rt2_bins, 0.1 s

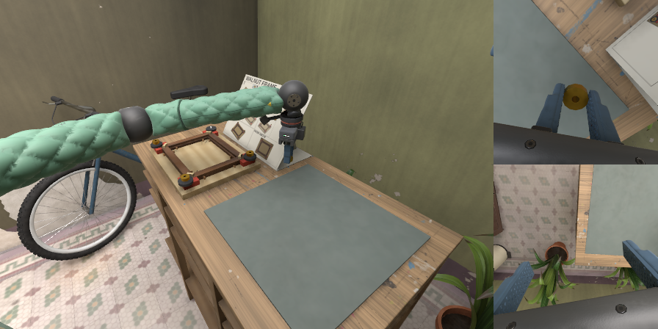R 677 -419 482, 0 0 -100, 0 100 0, 110. L 900 11 98, 1 0 -100, 95 31 1, 28. Base. Camera 284 -330 519, 64 55 -54, 64 -77 -3

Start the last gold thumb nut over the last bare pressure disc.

0 128 128 128 128 128 128 0 124 143 128 128 128 133 212 128 128 128
